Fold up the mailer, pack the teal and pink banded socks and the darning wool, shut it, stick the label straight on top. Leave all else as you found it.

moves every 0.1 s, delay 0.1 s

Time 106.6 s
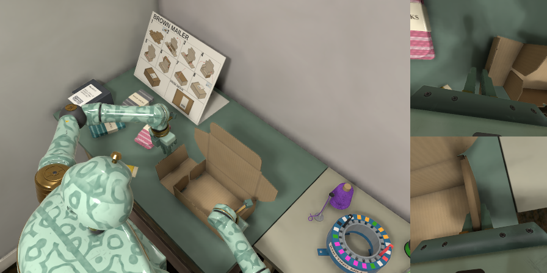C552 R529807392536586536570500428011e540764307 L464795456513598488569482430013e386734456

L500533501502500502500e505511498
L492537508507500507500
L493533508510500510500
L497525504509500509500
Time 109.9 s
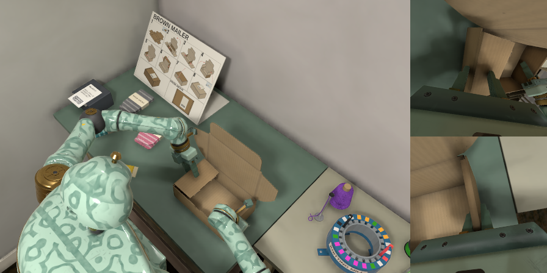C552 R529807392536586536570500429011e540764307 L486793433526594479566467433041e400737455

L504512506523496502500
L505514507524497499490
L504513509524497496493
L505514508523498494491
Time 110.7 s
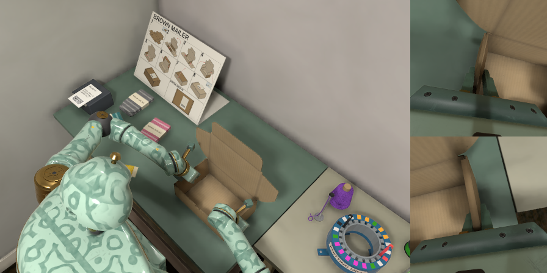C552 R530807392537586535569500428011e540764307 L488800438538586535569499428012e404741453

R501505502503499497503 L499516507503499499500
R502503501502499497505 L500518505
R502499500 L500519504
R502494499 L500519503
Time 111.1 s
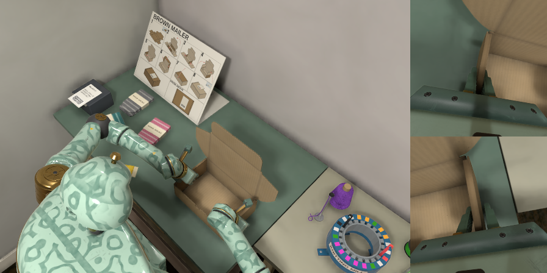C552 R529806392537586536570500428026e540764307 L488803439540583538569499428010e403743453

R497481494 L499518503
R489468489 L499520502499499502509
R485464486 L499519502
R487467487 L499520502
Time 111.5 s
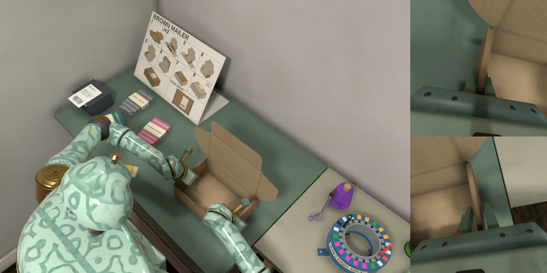C552 R525794387539584538570500428026e542762307 L488806439538585536570499428011e404744452

R493480492500500500500 L500517503e502506498
R498494498 L500519503
hold
L501519504
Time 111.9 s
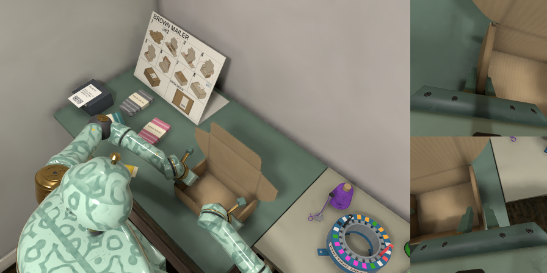C552 R522789385539584538570500429026e543760307 L487807439537586535570499428011e405743453

hold
hold
L501518504
hold
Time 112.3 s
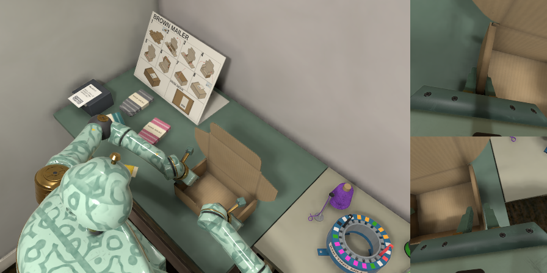C552 R522789385539584538570500428026e543760307 L487807439537586535570499428011e405743453

R502501503
R503501503
hold
hold
hold
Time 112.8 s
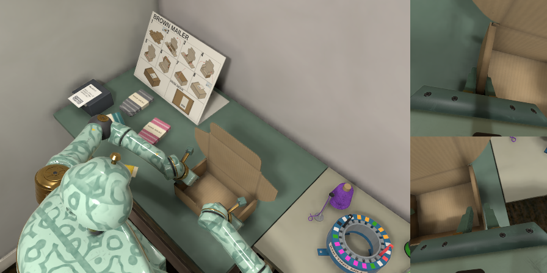C552 R523789385539584538570500429026e543760307 L487807439537586535570499428011e405743453

L501510504503500498510
L501503504503500498515
L502498504
L501495503
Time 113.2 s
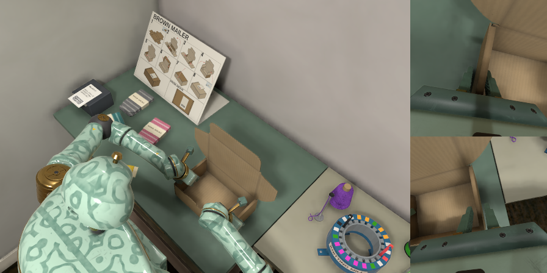C552 R523789385539584538570500428026e543760307 L488806440537586536570500428026e405743453

L500496502
L500498501
R500500500
hold
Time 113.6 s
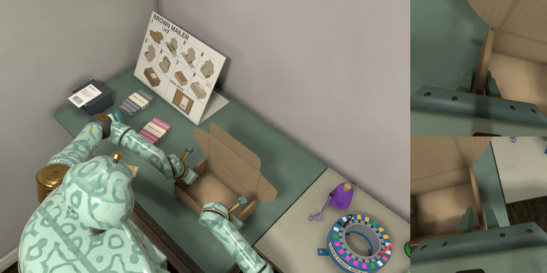C552 R523789385539584538570500428026e543760307 L488805440538585537570500428026e404743453

hold
hold
L499500499
L498500498
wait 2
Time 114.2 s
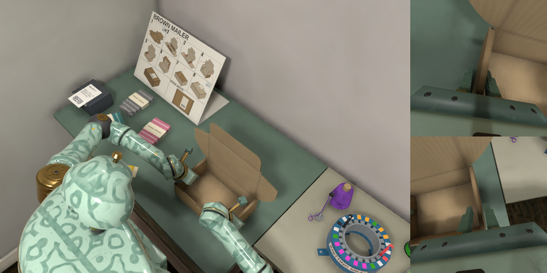C552 R523789385539584538570500428026e543760307 L487805440538585537570500428026e404743453

L499500500
R499497500e501495500 L499497500
R499491499e500488499 L500491499e495505495
R500483499e498482498 L500483499501500499500e492506490
R499478499e498478498 L499478499e491500490
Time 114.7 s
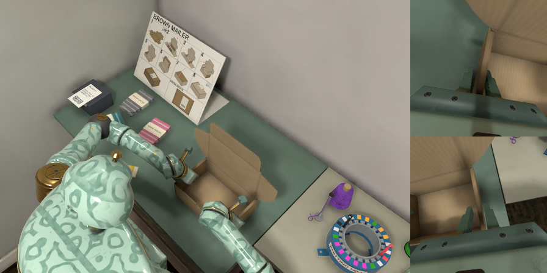C552 R523786385539584538570500428026e543755307 L487802440538585537570500428026e402744451

R499473499e498475500 L499473500e493495491
R500476500e498478499 L500477500e495493492
R500481500e497480498 L500481499e497491492
R500482500e497480498 L500481499e497491492
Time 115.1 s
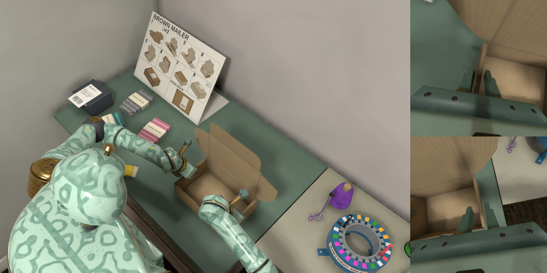C552 R523775385539584538570500428026e542745307 L487791440539584538570500428026e399740447

R500479500e498479498 L500479500500500500500e497491492
R499480500e497480498 L500481500e497492491
R499482500e497481498 L500482500e497494489
R500486500e496483496 L500486499500500500500e497496488
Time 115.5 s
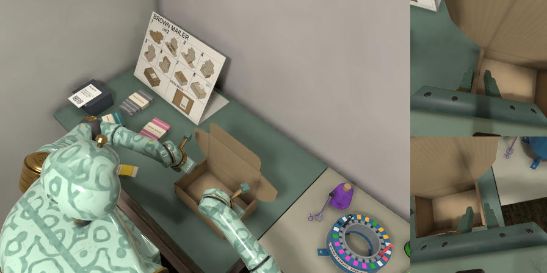C552 R523767386539584538570500428026e541736306 L487783440539584538570500429026e397737443

R500493499e497491497 L500493499e497503488
Le498507493
L500500500500500500500
hold
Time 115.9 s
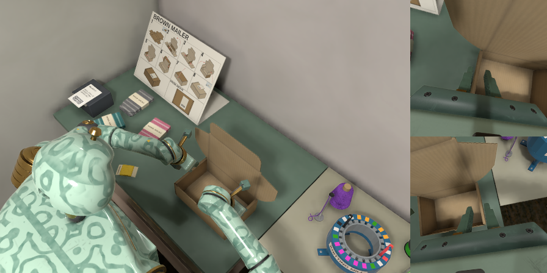C552 R523764385538584538570500428026e540734305 L487780440538584538570500429026e397738440

hold
hold
B500505493
B500514479
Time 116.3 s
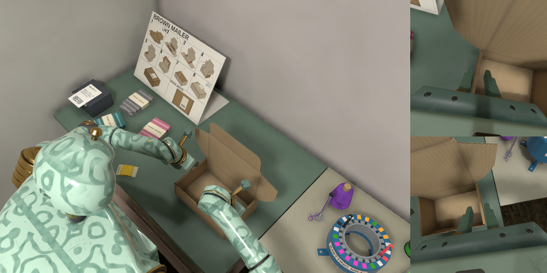C552 R523764385539584538570500428026e539734305 L487780440538584538570500428026e397738441

B500521467
B500520468
B500512481
hold
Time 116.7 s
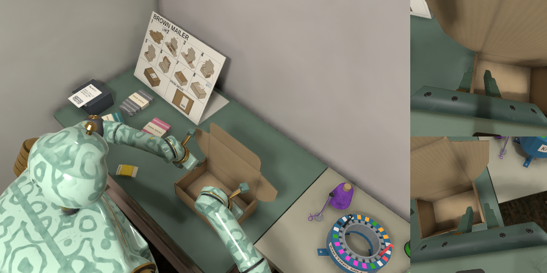C552 R522764383542584534563500422026e532734301 L491780440542584534563500423026e401738448

hold
hold
hold
L498500501
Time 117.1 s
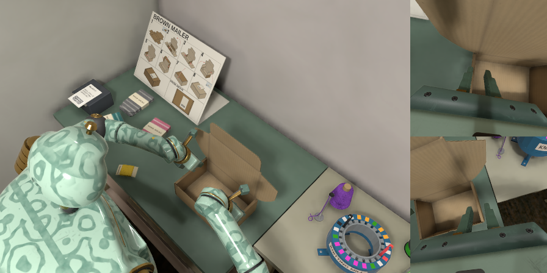C552 R523764382542584534563500422026e532734301 L492780439542584534563500423026e401738448

hold
hold
hold
hold
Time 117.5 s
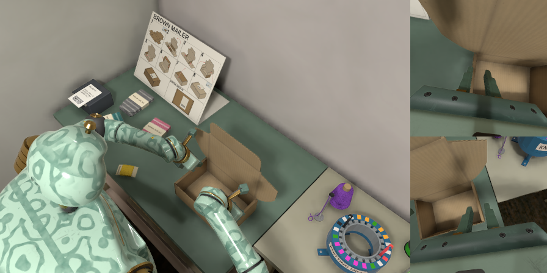C552 R523764382542584534563500422026e532734301 L491780439542584534563500423026e401738448

R510498502499487500503 L476500514498501503509
R521496503498473501504 L453501528496503506518
R525494503498468501500 L444501533495503507500
R524494503499468501500 L444501534495503507509
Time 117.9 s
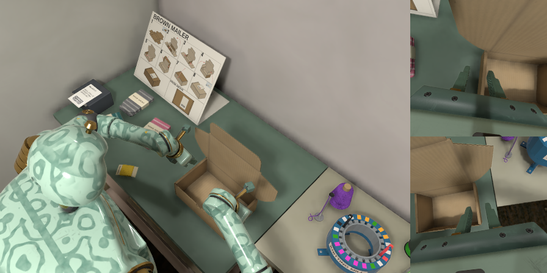C552 R528763383531585542581499441030e534730291 L479780448538588530561501421044e385732454

R525494503499467501500 L444501534495503507500
R525494503499467500504 L444501533495503507509
R524494502499468500500 L445500533495503507500
R523495501498468501500 L445500533495503507510
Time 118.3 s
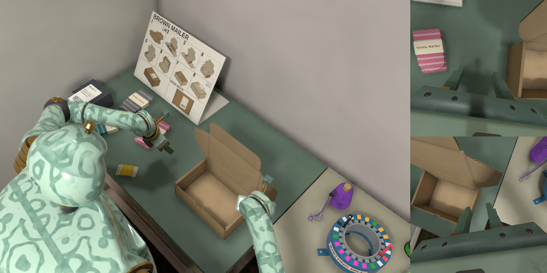C552 R539761384507586550599500486034e536724285 L455781463530593522557501418062e364720456

R523495501498467501500 L445501533495503508500
R523495500498467500504 L445501533495503508509
R524495500499468500500 L445500533495502507500
R524495499499468500500 L445500533496503507509
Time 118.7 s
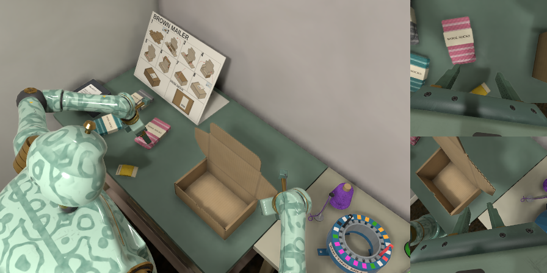C552 R550758385482588545594501535038e538721293 L431781478520597514553501415081e350708453

R524495499498468500500 L445500533496503507500
R523495499498471500500 L445500532495503507509
R514497499499482500500 L446500532495503507500
R504499499499494500503 L446500533496503507509
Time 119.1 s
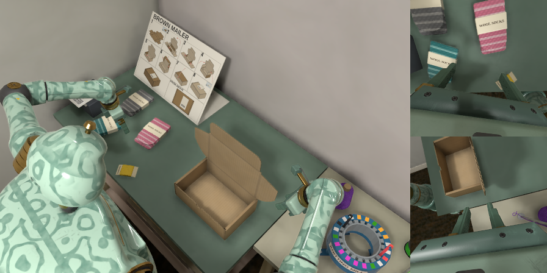C552 R560756385464588531569503572038e538715309 L407782493510599506549501413099e344702451

L445499532496503507500
L449499529496503507500
L469500518
L490500506499501502500
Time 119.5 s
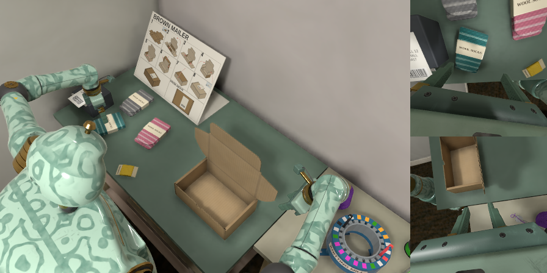C552 R560756384463588530568503574041e538715310 L384782507501600500546499411108e344702451

hold
hold
R500500499 L501500499501500500500
hold
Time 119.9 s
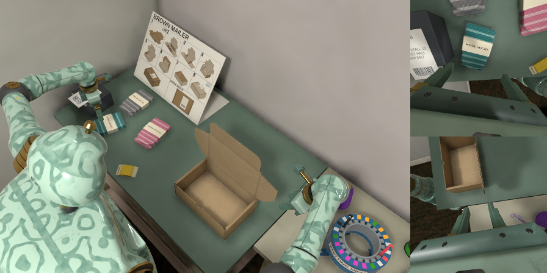C552 R560756384463588530568503573041e538715309 L384782507500600500545500411108e345703451

hold
hold
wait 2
R499499498 L500499500
R498498497
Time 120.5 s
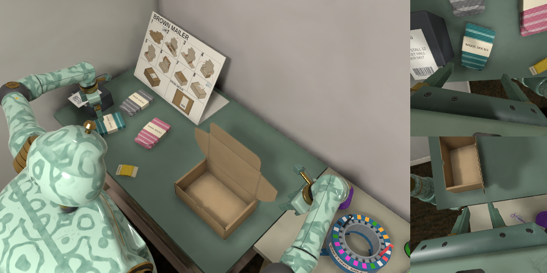C552 R560756384463588530568503573041e538715309 L384782508500600500545500411108e345703451

hold
hold
hold
L503524506
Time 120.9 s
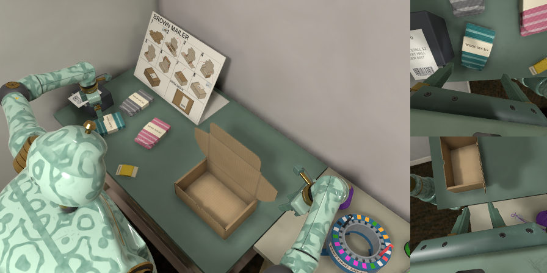C552 R560756384463588530568503573041e538715308 L384782508500600500545500411108e345703451

L506548511500501500500
L508557512
L507554511500501500500e533535505
L504543506501501500500e527526503
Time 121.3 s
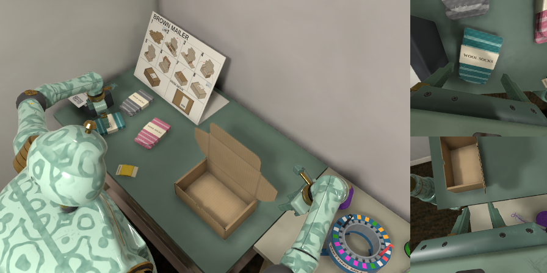C552 R560756384463588530568503573041e538715308 L387805512500600499544499410108e357718454

L501529503
L500517501
L500508500501500500460
L500502500500500500460
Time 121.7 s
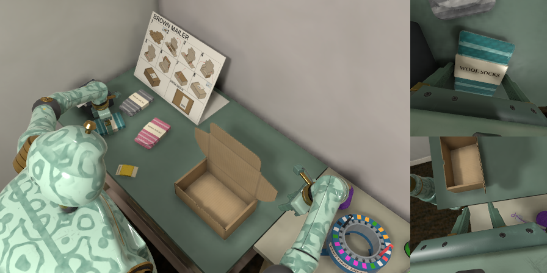C552 R560756384463588530568503573041e538715308 L387814513500600500543500410076e363724454

L499500500500500500460
L500500500500500500490
L500500499500500500490
L500500499500500500490
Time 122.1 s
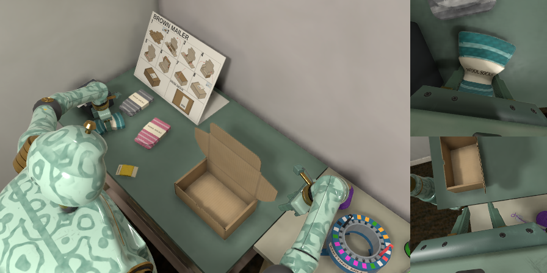C552 R560756384463588530568503573041e538715308 L387813513500600500543500410043e363724454

L499499500500500500490
L499499500500500500490
L500500500500500500490
hold
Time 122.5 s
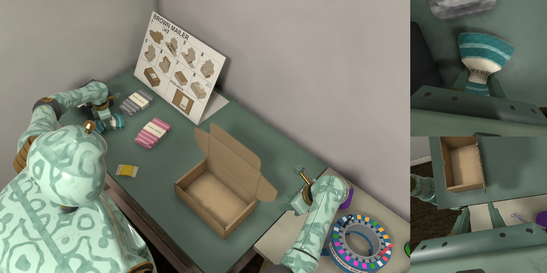C552 R560756384463588530568503573041e538715308 L387814513500600500543500410030e363724454

L500499500500500500495
hold
L500499500500500500490
L500497499500500500490
L500492499501500500490
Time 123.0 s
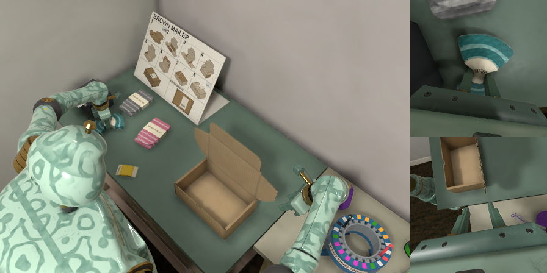C552 R560756384463588530568503573041e538715308 L387813513500600499543500410024e363723454

L499480500501500500490
L500468500500500500490
L500456499499500500490
L500447499499500500490
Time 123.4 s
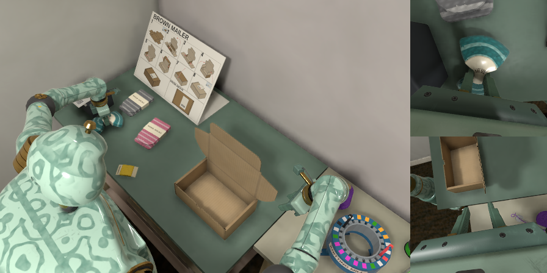C552 R560756384463588530568503573041e538715308 L387803513500600500543500410021e356715454

L500444499500500500490
L504448496500501500490
L513461488500505500500
L523475480501510499500
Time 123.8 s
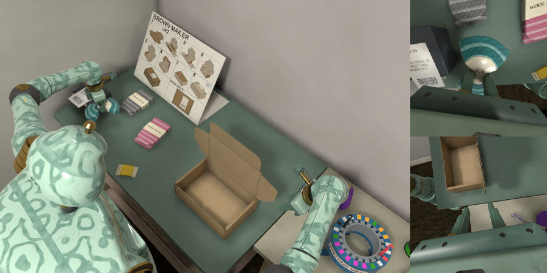C552 R560756384463588530568503573041e538715308 L389780512500600501542501409020e349705453

L533489471503514499500
L536499468503515499500
L524501478501510499500
L509500492500504500500
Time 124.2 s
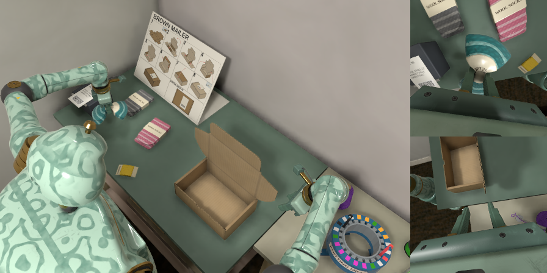C552 R560756383463588530568503573041e538715308 L402776499501600505523504403020e347703452

hold
hold
hold
hold
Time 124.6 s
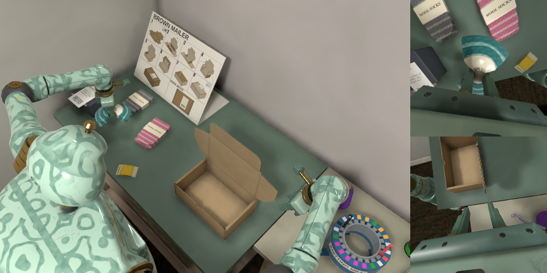C552 R560756384463588530568503573041e538715308 L403776499501600505522504402020e347703452

hold
hold
hold
hold
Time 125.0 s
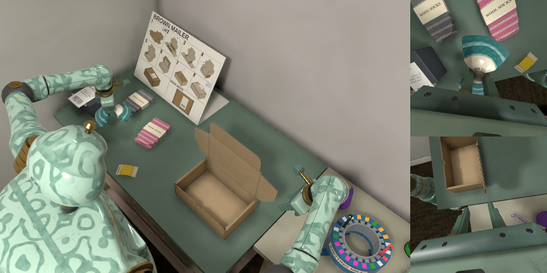C552 R560756384463588530568503573041e538715308 L403776499501600505522504402020e347703452

hold
L503500497500502500500
L522500480502509499500
L543501462504518499500
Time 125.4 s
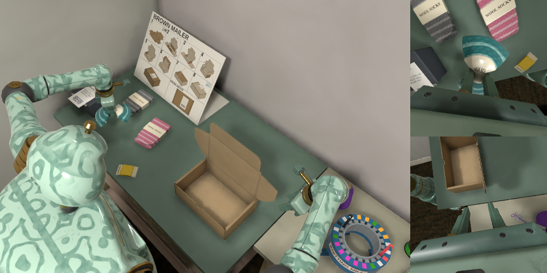C552 R560756384463588530568503573041e538715308 L405776497501600505519505402020e347704452

L553501454504522500500
L555501453504522500500
L554501454504522499500e527518509
L553501454504522498500
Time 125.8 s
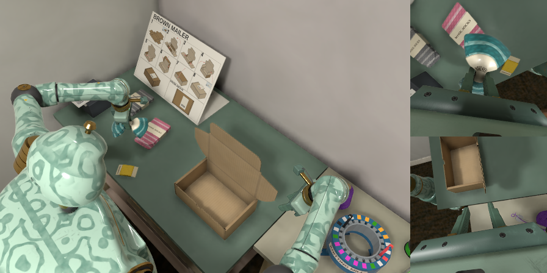C552 R560756383463588530568503573041e538715308 L428777477505599511487512402020e356711456

L554501454504522499500
L554501454504522499500
L554501454504522499500
L554501454504522499500
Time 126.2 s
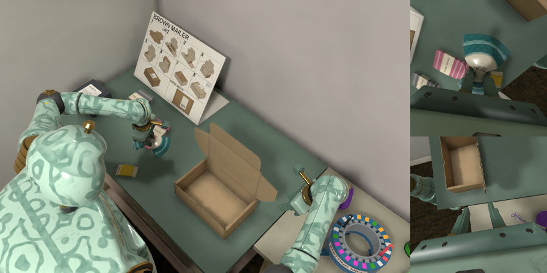C552 R560756384463588530568503573041e538715308 L451777456511598515455518413020e376722458

L554501454504522499500
L554501454504520498500
L553501458504513497500
L551501461504504497500
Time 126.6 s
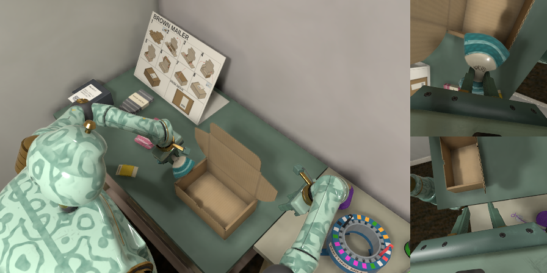C552 R560756384463588530568503573041e538715308 L475778435517597517431524432020e401730453

L550501464504500496500
L549501465503500496500
L546506469502500496500
L540514475502499497500
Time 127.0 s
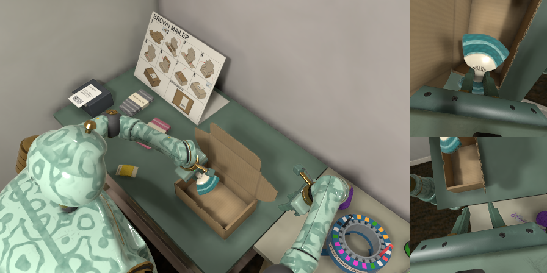C552 R560756384463588530568503573041e538715308 L497779419522595521431531435020e424732442

L526528486499499500500
L513542498496500503500
L506551505495500504500
L504551507495499504500
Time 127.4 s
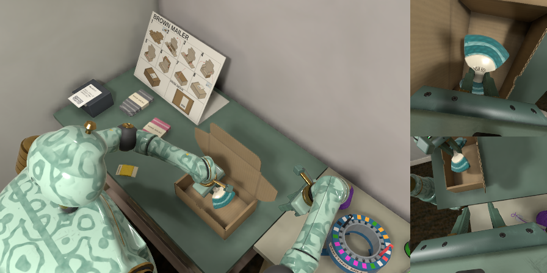C552 R560756383463588530568503573041e538715308 L507793414520596520430528434020e431738432

L502544505494499504500
L500534504495500504526
L499518503497500503500
L498504502498499501540
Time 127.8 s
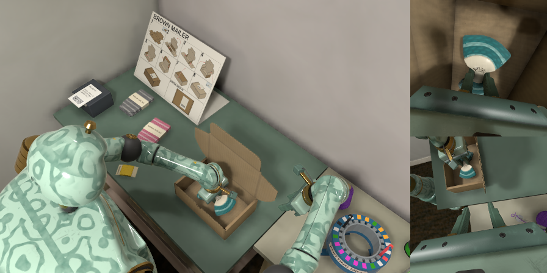C552 R560756383463588530568503573041e538715308 L509810415513598513428518433046e433742426

L499497501499499500540
L498492501501500499514
L498470500504500496500
L496448499506500494500
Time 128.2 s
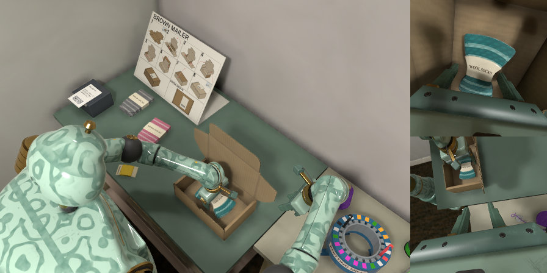C552 R560756384463588530568503573041e538715308 L508807416514598513429519432088e431740429

L490443500506500494500
L481450503504499496500
L465466510501499500500
L450480518498498503503
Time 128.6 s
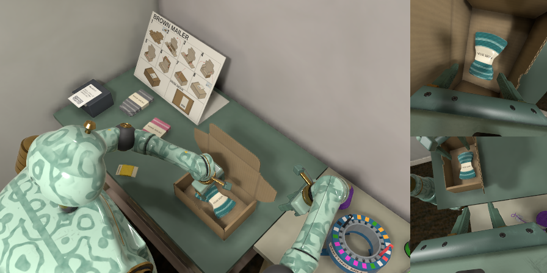C552 R560756383463588530568503573041e538715308 L500783417521596520431529434088e424735440

L447489528495491503500
L451494535495482502500
L458498541494474501500
L463502546494468501506
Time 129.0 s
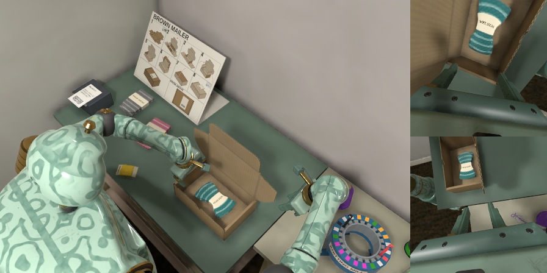C552 R560756384463588530568503573041e538715308 L481780430516597517444523420091e404731452

L464503550494465501500
L464502550495465500503
L465502549495465500500
L466502549495466500503
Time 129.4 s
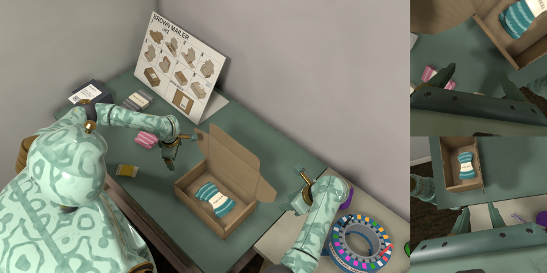C552 R560756384463588530568503573041e538715308 L466781452507599514492515401100e389726457

L466502548495466500500
L466502548495466500503
L466502548495466500500
L466501548495466500503
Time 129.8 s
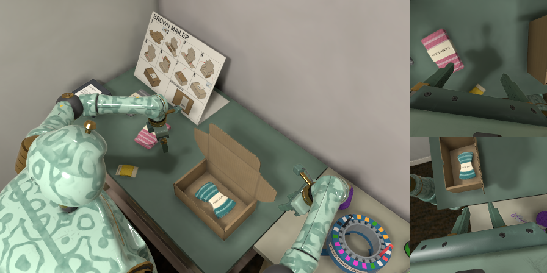C552 R560756384463588530568503573041e538715308 L450783476501600506549505413106e378721458

L467501548496466499500
L470501545496468499500
L481501527498480500500
hold
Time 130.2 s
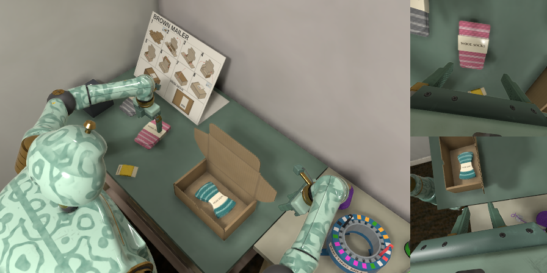C552 R560756384463588530568503573041e538715308 L438784495500600500582499442109e375718459

hold
L500499499500501500500
hold
hold
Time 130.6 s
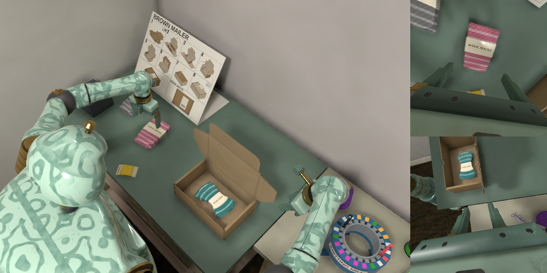C552 R560756384463588530568503573041e538715308 L438784495500600500582500442109e375718459

L503523505
L505545510500501500500
L505553511
L505551511501501500500
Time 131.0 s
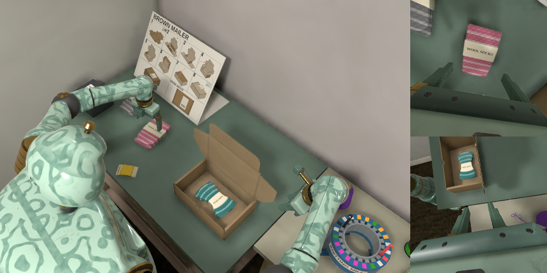C552 R560756384463588530568503573041e538715308 L440799498500600499581499442109e383726457

L503540506
L500529501501501500500
L500516500
L500507500501500500460
